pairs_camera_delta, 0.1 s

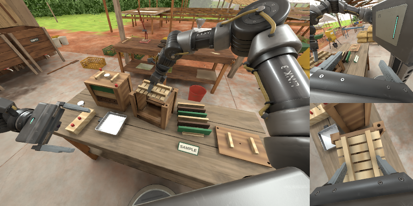R -13 -105 650, -34 52 78, 46 -63 62, 84. L -237 78 317, 97 20 11, -14 91 -40, 110. Base. Head -11 45. Camera 1480, 0 -70 -71

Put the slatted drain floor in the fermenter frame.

R: position x=+1 y=+8 z=+9 grip=-10 | L: position x=+0 y=+0 z=+0 | head pan=-0.1 tilt=+0.0
